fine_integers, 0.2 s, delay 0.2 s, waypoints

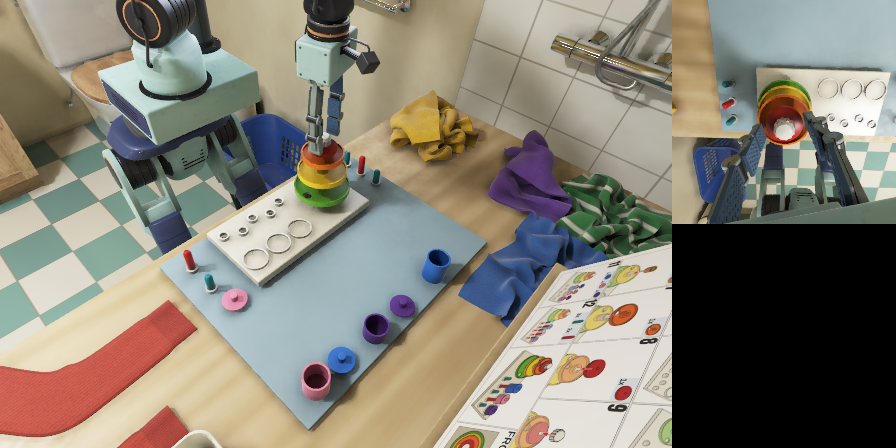R 388 97 187, -1 0 -100, 31 -95 -1, 57. Base. Camera 839 -351 634, -46 50 -74, 70 71 4
38801,9671,18714,-30977,-4983,102,5725,0,0,0

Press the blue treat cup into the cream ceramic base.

40216,9675,20714,-31010,-5034,89,5721,-18,-9,-1
